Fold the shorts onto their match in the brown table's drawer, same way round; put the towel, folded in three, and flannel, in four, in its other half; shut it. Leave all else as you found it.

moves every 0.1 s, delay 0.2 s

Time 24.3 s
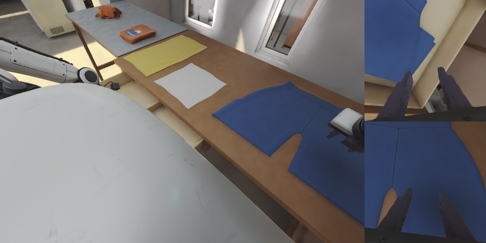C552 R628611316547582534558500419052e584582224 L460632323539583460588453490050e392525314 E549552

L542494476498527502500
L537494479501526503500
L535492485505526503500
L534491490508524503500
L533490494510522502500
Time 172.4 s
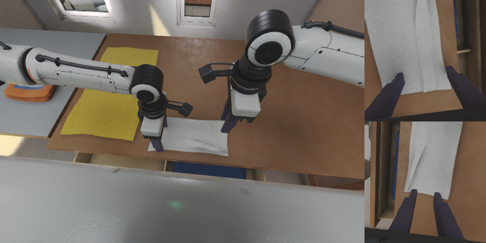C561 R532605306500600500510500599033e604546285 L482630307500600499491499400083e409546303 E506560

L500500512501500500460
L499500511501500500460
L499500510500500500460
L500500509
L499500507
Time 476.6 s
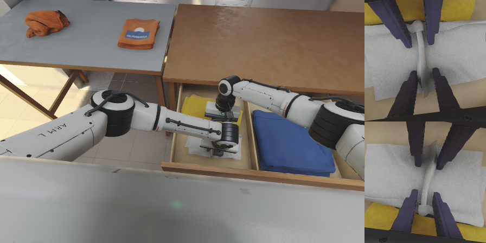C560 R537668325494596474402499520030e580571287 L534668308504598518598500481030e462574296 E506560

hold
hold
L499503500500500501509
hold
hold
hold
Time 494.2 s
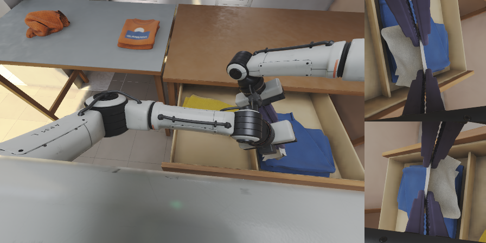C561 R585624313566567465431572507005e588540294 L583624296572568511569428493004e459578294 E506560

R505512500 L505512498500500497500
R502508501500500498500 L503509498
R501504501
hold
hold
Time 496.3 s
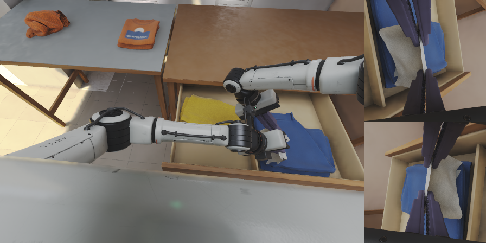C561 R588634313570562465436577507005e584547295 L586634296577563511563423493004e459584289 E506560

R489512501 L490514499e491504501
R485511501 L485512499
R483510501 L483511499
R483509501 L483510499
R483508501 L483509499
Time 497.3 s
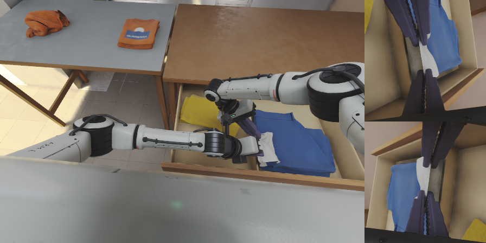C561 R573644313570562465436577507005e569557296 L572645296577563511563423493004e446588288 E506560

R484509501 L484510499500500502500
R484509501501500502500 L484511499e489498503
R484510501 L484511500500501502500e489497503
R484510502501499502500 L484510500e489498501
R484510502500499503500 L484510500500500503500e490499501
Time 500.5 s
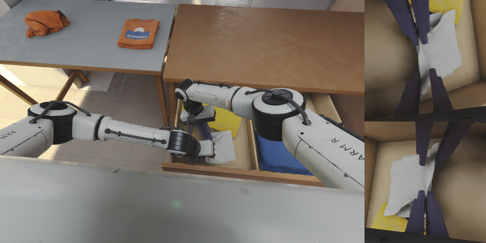C561 R530662318540586468411545509022e547567291 L529663300547587514588454490030e426581293 E506560

hold
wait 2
R495500500501500502500 L495500501500499502500
R489500500501500503500 L489500501500499504500
R482499502501500506500 L482499502501500506500
R476498502501500509500e500494504 L476498503501500509500
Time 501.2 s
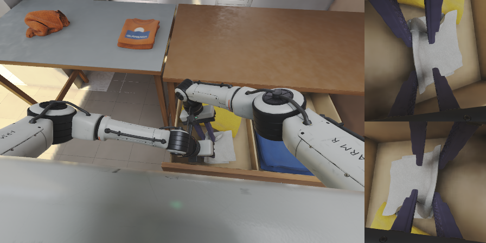C561 R529662317539587469410543510030e547567291 L527663300545588514589456491030e425580294 E506560

R477494503501500511500 L476493503501500511500
R481488503501500511500 L481488502501500512500
R487480502501500511500 L487481501501500511500
R492474502501500510500 L493474501501500509500e511483513
R496472502501500507500 L497472501501500508500e512482513
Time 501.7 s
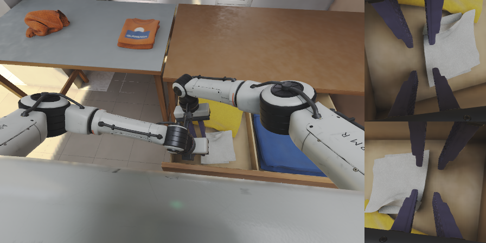C561 R518658319523593470404527510030e554562294 L516658302528595516596473490030e425575297 E506560

R499472501500500505500 L499473500500500506500e512485510
R501472501500500505500 L501473499500500505500e511486509
R502473501500500505500 L502473499500500505503
R503475501500501504500 L502475499500500504500
R505478500501502504500 L499477500500500503508
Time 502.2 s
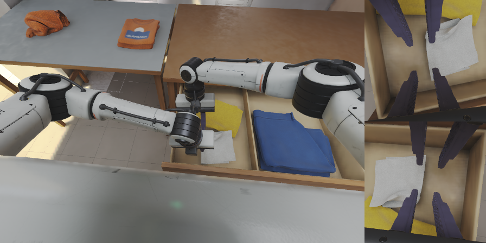C561 R517643320512595472402515510030e567553297 L515643302517597517598485490030e431566303 E506560

R509480499502504504500 L495479500
R514480497502506504500 L490480500499500500506
R519481496503507504500e534486494 L484481502
R522484495503507504500 L480483503498500499506
R524488494503506504500 L479486502
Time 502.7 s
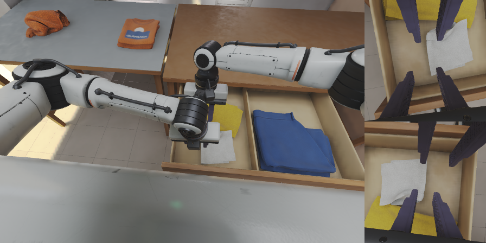C561 R522631319502597475402507518030e583546295 L512631302514598517599488490044e428561305 E506560

R524491493503506504500 L480487502498500500504
R523495493502507502500 L481490502e481489498
R523499493501507500500 L482492502499500500504
R522501493501507499500 L483493502
R522501492502507499500 L483494502499500501503
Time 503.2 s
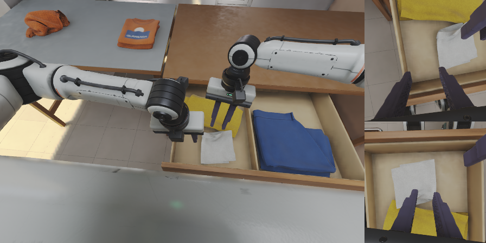C561 R534626316494598482405500530030e601543287 L501624303515598514599486490058e415556304 E506560

R523500491502507499500 L483494503
R524500490502508499500 L483494503499500500504
R523500490502508498500e519494484 L483494503
R523500490501507498500e519493483 L483495504499500500504
R524500489501507499500 L483495503
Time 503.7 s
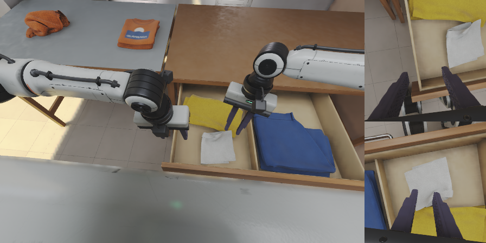C561 R547627311493599487410500544030e613541278 L492621304515598512599486490065e406553300 E506560

R524501488502507499500 L483496503499500501504
R524501487502507499500 L482496504499501501500
R525500487501507499500 L482497504499501500504
R525500486501507498500 L483498504499500500500
R524500486502507498500 L483498504
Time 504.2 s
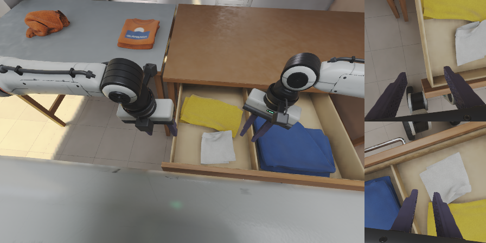C561 R560627305494599491417499555030e624540266 L482618306515598511599487489077e396550295 E506560

R522500488502507499500 L485498504499500501500
R518500490501505499500 L488499503499500501503
R512501493500503499500 L492500503
R507500495500502499500 L494501502
R504500498
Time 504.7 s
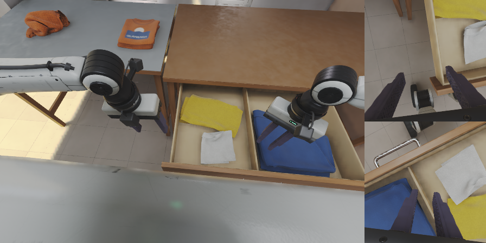C561 R572627298495600495424499565030e630539255 L474617308514599509599487490080e390548291 E506560

hold
L500500500
hold
R499500501 L501500500500500500496
R496501505499498501500 L506502499
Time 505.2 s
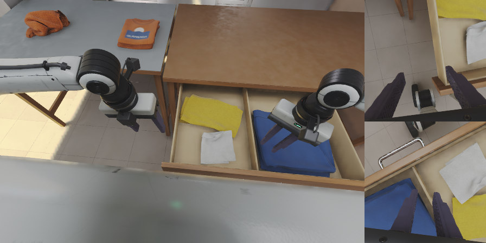C561 R573627297495600495424500565030e631539254 L473617308514599509599487490080e390548291 E506560

R492502511498495501497 L513505497500500500486
R486504520497492502500 L522509495501500501500e522505516
R481506525496489503500e481501533 L529513493502500502474
R478508526495488503500 L533514493502500502500
R477509525496487503494 L534516493502500502489
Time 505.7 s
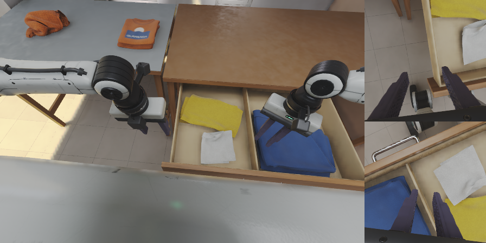C561 R567628305493599489417501556027e625540264 L482621306512599511599489489054e399550297 E506560

R476511520496487503500 L534518493503500502500
R475511515496487503500 L535517494503500501493
R473512509497488502500 L534518494502500502500
R472513505498490502500 L534519495502500502495
R470514503498492501500 L535520496502500501500
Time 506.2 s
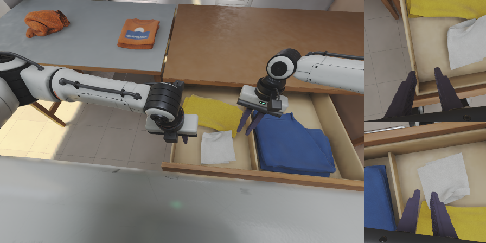C561 R553634315492597479406500535021e610545280 L501631303508599514599494489036e421559304 E506560

R469515503499492501500 L536520496501500501495e541511501
R468518503499492500500e470511517 L535521496501500502500
R470519503499492500500e470509515 L533522496502500502495
R474521503499492501500 L530524496502500501500
R479523502499493501500 L526526497502500501500
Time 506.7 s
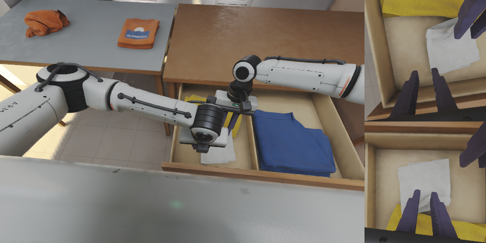C561 R537643316495596474402500519021e594551289 L520642301503598517599498490021e444566304 E506560

R484525501500495500500 L522529498
R488527499500497500500 L517531498
R491527497 L513529499
R494525497 L509525499
R497518498 L505519499
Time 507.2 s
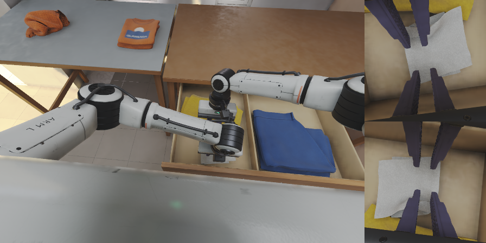C561 R528657316497596472401500511021e583560291 L531658299502598518599500490021e457574297 E506560

R499511498 L503512499
R500505499 L501506500
R500502500 Le502497501
L500500500
L501499500500500500500
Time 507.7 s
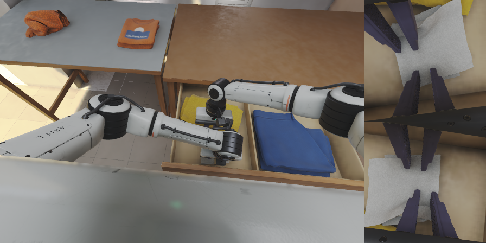C561 R528663315497596472401500511021e581564291 L532664299502598519599500490021e459576295 E506560

L500500500
R500503500 L500502500
R500506500 L500505500
R500506500 L500505499
R500504501 L500503500
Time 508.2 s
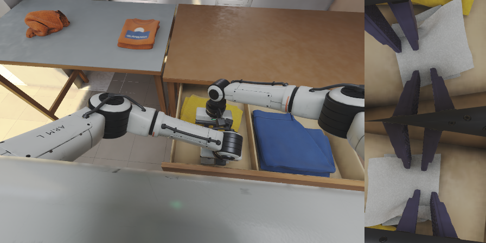C561 R527664315497596472401500511021e580564290 L533665299502598519599500490021e460576295 E506560

R500501501500500500497 L500501500
R500500500
hold
R501501500
L500501500
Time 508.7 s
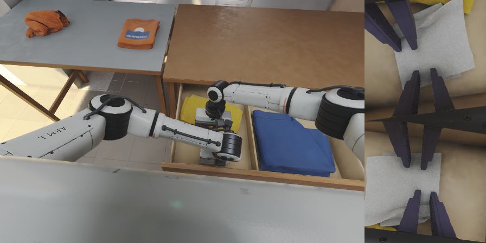C561 R527665315497596472401500511018e580565290 L533666299502598519599500489021e460577295 E506560

R500501500
R497501499 L497501500
R494501499 L494500500
R491500500 L491501500
R489500500 L489501500
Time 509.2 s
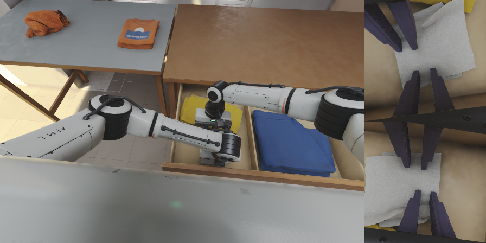C561 R526666315497596472401500511018e579566290 L531666299502598519599500489021e459577295 E506560

R487500499 L488501500
R487501499 L487501500
R486501500 L486501500
R486501500 L486500500
R487501499 L487500500
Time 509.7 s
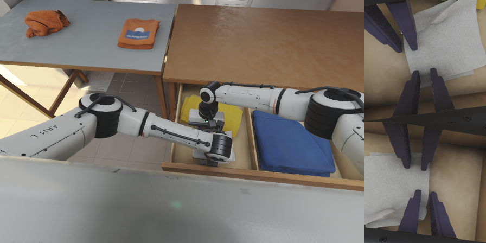C561 R520666315497596472401500511018e573567291 L525667299502598519599500489021e452577296 E506560

R488501499 L488501500
R490501499 L491501500
R493502499 L493501500
L496501500
R499502500
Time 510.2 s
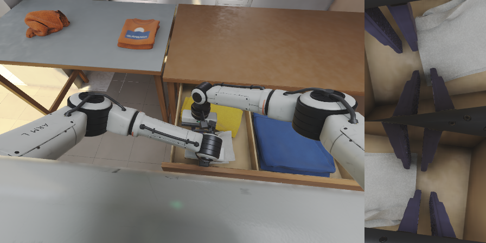C561 R514667314497596472401500511018e569568291 L519667299503598519599499489021e447577297 E506560

L500501500
hold
hold
hold
R500495500 L500496500
R500489500 L501491501
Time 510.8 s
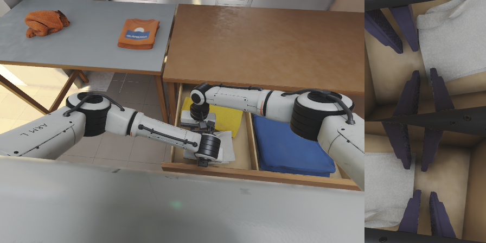C561 R514667314497596472401500511018e568568291 L519667299502598519599500489021e446577297 E506560

R500485500 L501488501
R502485500 L503487500
R507491500 L507492500
R513497499500499500500 L513497500
R520500499 L519500500
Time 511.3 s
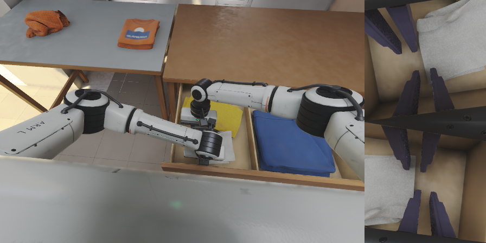C561 R514661315497596473401500511018e572565292 L520662299502598519599500490021e447575298 E506560

R524500499500500500500 L524501500
R524501499 L522502500
R520502500 L519503499501501500500
R514507500 L514505499e515500496
R509511500 L509507500
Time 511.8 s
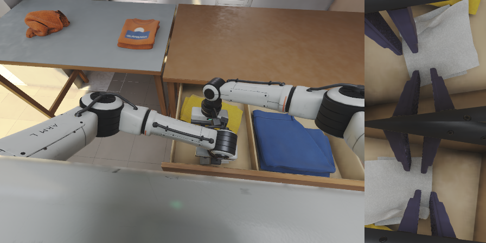C561 R525661314497596473401500511018e582564290 L530662299502598519599500489021e458577295 E506560

R506510500e499501500 L504507501
R503507501 L502505500
L501503500
hold
hold
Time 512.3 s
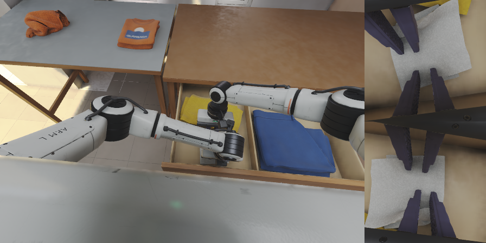C561 R529665314497596473401500511018e582565290 L534665299502598519599500489021e461577294 E506560

hold
R500502500 L500501500
R500505499 L500504500
R500507499 L500506500
R500507499 L500505500
R500506499 L500503501500500500497
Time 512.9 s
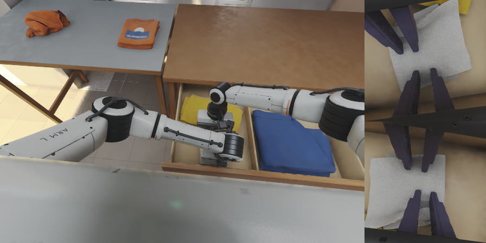C561 R529667314497596473401500511018e581566289 L534667299502598519599500489021e461578293 E506560

L500501500500500500509
hold
R500503499 L500501501
L500502501
hold
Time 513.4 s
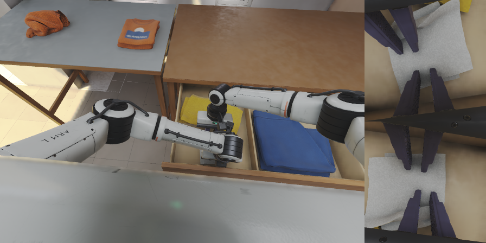C560 R529667314497596473401500511018e581567289 L534668299502598519599500489020e461578293 E506560

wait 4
R499502499 L499502501
R498502499 L497502501
R495503499 L495502501
R493503499 L493502501
R491503499 L491503501
R490503499 L489503501
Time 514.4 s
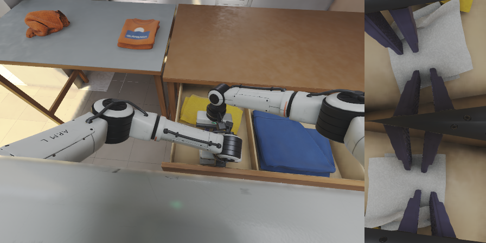C560 R528667314497596473401500511018e580567290 L533668299503598519599500489020e460578294 E506560

R490503499 L488503500
R489503499 L488503500
R489503499 L488503500
R489503499 L488503501
R489503499 L488503501
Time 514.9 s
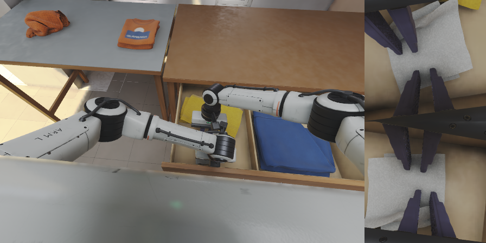C560 R523667314497596473401500511018e576568290 L528668299503598519599499489020e455579295 E506560

R489503499 L487503501
R489503499 L488504501
R490502499 L489503501
R493502500 L491503500
R494503500 L493504500
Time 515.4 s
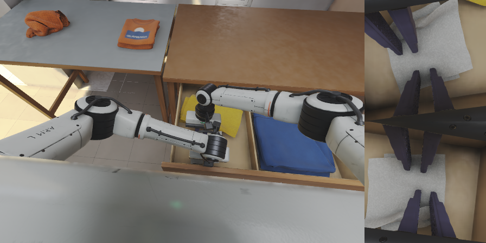C560 R518667314497596473401500511018e571568291 L523668300503598519599499489020e449579296 E506560

L494504500
R498502499 L496503500
hold
hold
hold
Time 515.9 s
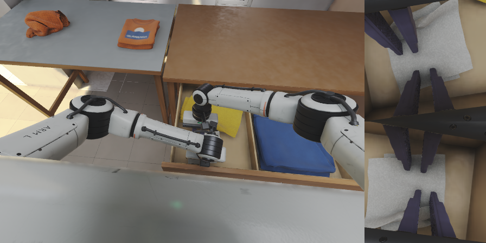C560 R516667314497596473401500511018e570569291 L521668300503598519599499489020e448578296 E506560

R499500501
R500498503
R500498507
R501498511501500500500
R502499514502500499500
R502500516502500499500
R501500517502500500500
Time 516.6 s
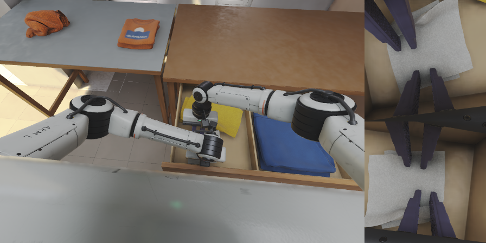C561 R516666318497596474401500511018e568568291 L521668300503598519599499489020e448578296 E506560

R502500517502500500500
R502501517502500500500
R502501518503500500500
R502500518
R502499518503501500500
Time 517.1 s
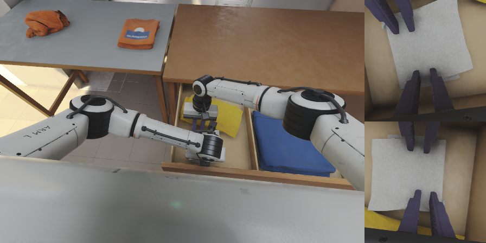C560 R517667326498597476401500510017e563568292 L521668300502598520599500489020e448578296 E506560

R502496514
R502493511 L500503499
R503488508
R503485505
R504485503
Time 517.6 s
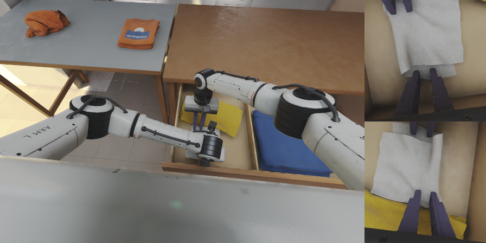C560 R518664333497598479401500511018e560566293 L520668300502598520599500489020e448579296 E506560

R503486502501500500500
R502486500e510489505
R503485499
R503485499
R503486500
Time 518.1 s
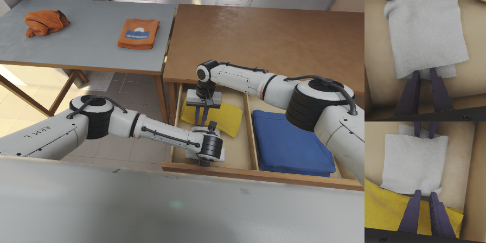C560 R519656335498598480401500511018e566561295 L521668300503598520599500489020e448579296 E506560

R503488499
R503490500
R501493500
R501496500
R501498500
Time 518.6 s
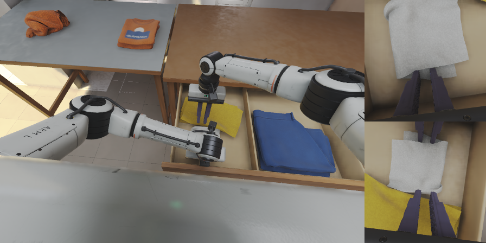C560 R521649334497598480401500511018e570558295 L521668300503598520599500489020e448579296 E506560

hold
hold
hold
R502495499 L499495499
R505489498 L499487499499500501500
R510483498 L500475501
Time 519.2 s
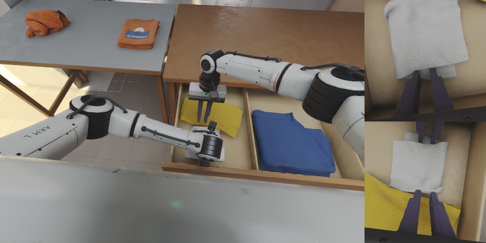C561 R521647334497598479401500511018e571557295 L520667299502598519599500489020e448578296 E506560

R514480496499500499500 L498466501500499500506
R520479492500503499500 L494461501499499499500e490482512
R525479489501506500503 L490461502498500499513e484480513
R531481484501509500500 L484462503498500498500e476481511
R534483480500510500500 L478464504498500497507
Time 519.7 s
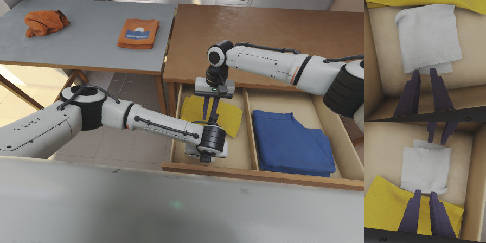C561 R529638331498598480401501514018e585551293 L519651300503598518599499490032e443570301 E506560

R535486478500509500500e543486480 L472467505498500497500
R535489477501509499500 L470471506498500498510
R533492476501511499500 L470475506498500498500
R532494476502513498500 L469478506497500498511
R531496476502513498500 L467481507497500499500
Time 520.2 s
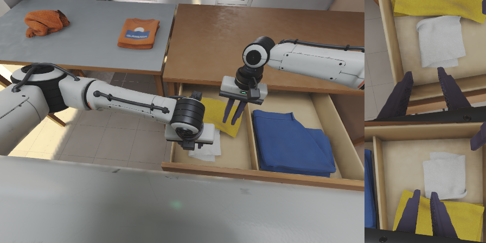C561 R547630320495599484405500532021e608545282 L505633302509599515599493489050e423562304 E506560

R530497474502513498500 L465483507498500499510
R530497472502514498500 L462484507498500498500e457482486
R529498471503514498500 L461486508498500498507
R525498475502512498500 L464491507498500499500
R520499479501509499500 L470494506498500499500
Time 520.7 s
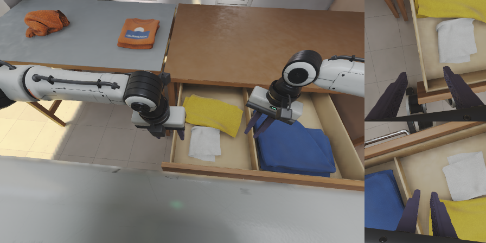C561 R564628306495599491416500555021e625542263 L486623306513599511599488490078e400553297 E506560

R514500485501506499500 L479497504
R508501490500504499500 L486499503
R504500496 L493500501
R501500499 L498500501500500500503
hold
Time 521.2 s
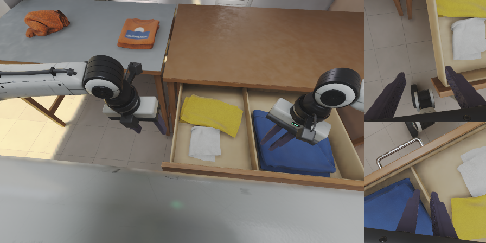C560 R572627298496600495425500566021e630541254 L473621308514599509599487490078e389550290 E506560

hold
hold
hold
hold
hold
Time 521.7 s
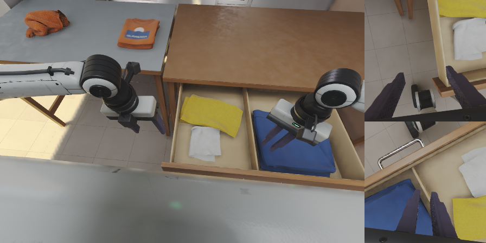C561 R572627298496600494425501566021e630541254 L473621308514599509599486490081e389550290 E506560

R500500496500503500500
R501500490500506499495
R501501483500510498500
R500502479499513498491
R500503476499514498500
R500504476499515498500
